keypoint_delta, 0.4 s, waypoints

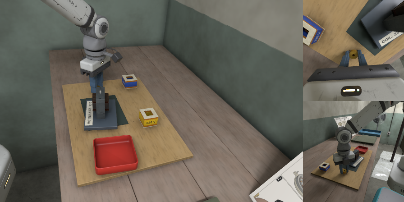R -154 438 708, 0 100 0, -39 0 -92, 26. Camera 1305, 6 56 83, 99 -10 0

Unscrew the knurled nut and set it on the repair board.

R500502500505499511496499489
